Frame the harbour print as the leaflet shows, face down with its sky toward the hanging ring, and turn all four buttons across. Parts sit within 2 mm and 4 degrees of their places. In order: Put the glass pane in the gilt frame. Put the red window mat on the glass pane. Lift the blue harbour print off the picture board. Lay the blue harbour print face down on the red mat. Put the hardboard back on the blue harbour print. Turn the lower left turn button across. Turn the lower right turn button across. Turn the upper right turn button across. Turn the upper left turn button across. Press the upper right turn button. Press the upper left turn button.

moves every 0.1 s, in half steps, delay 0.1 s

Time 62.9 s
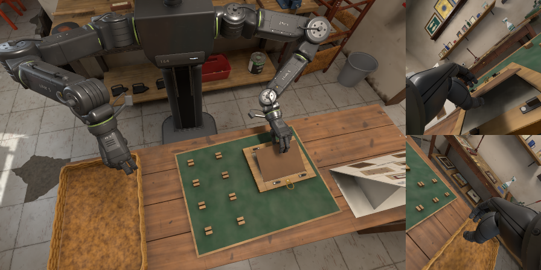C561 R449631303500600500543500410030t513518604i520561605m505560605r492533556l483533550e375596364 L574681336514584447472554579033t512486604i520440605m505440605r492466554l482467548e604620429

L497528514511500503500t500497500l500500501
L496520518
L493512521
L493504524
L493502524
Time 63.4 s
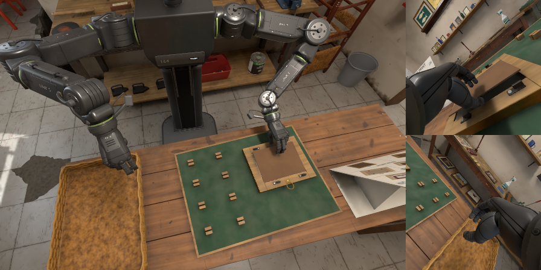C561 R449631303500600500543500410030t513518604i520561605m505560605r492533556l483533550e375596364 L573687339512588454470547583032t512484605i520440605m505440605r492466556l482467550e604621428

L496500513t500498500
L500500500
L503498486
L506494477
L504474482
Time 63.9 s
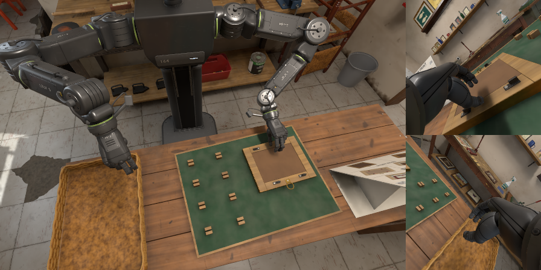C561 R449631303500600500543500410030t513518604i520561605m505560605r492533556l483533550e375596364 L573687341512588454470547583030t512482605i520440605m505440605r492466556l482467550e604621429

L503452489
L500444497
L497448500
L499468501
hold
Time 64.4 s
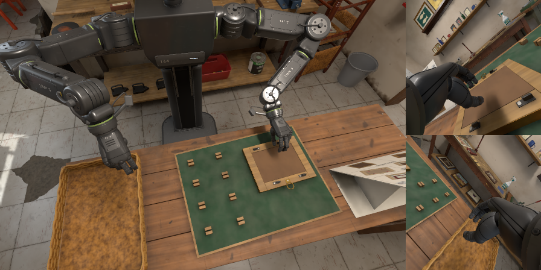C561 R449631303500600500543500410030t513518604i520561605m505560605r492533556l483533550e375596364 L574679338512588454470547583030t512482605i520440605m505440605r492466556l482467550e604619431

hold
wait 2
Li500499500
Lt513494500i501491501m500495502r500500501
Lt533479494i502472497m501478503r500500514l501502504
Lt543462481i502455488m500460499r497477541l497494524
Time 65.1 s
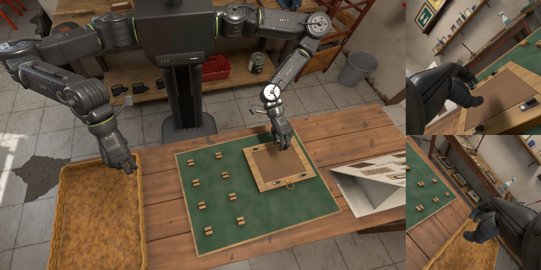C561 R449631303500600500543500410030t513518604i520561605m505560605r492533556l483533550e375596364 L574677338512588454470547583031t514481605i520438606m505439605r492466556l482467550e604618432

Lt533449467i502452478m499447488r493434539l489465537
Lt505447461i501469482m498457483r494417515l480436522
Lt488462472r497434491l485439502
Lt493483486i500495495m499490492l496459486
Lt495497499i497506506m499500500r500491493l499485490
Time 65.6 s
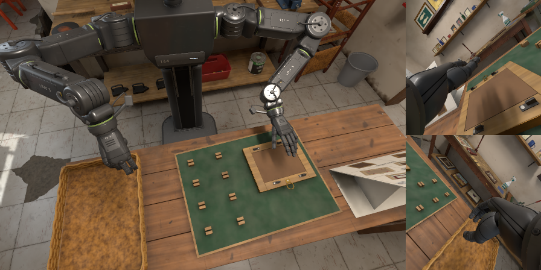C561 R449631303500600500543500410030t513518604i520561605m505560605r492533556l483533550e375596364 L574677338512588454470547583025t554419566i522384586m504379593r485390592l465414584e604618432

Lt498512508i492531519m499531514r500516510l501501501
Lt489524512i492559523m500572503r503559511l506534513
Lt480535507i495566513m502580474r506581483l514563498
Lt473537497i499549502m503555458r505564460l514560474
Lt480527495m502520466r504529460l506537466
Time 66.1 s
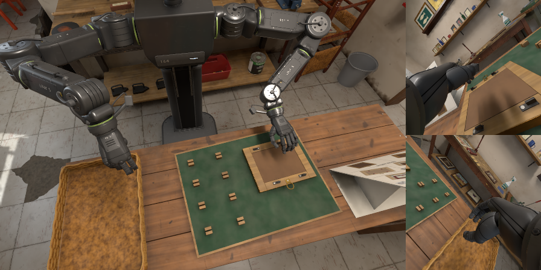C561 R449631303500600500543500410030t513518604i520561605m505560605r492533556l483533550e375596364 L574677338512588454470547583000t540434574i514433608m503444597r488438598l475432587e604618432

Lt488516497i501509498r501505481l503510477
Lt495506498r500501494l503501492
L501500504r500500496l502500496
L507506516504504501500t499501499l501499496
L514516531508506506500t499501499
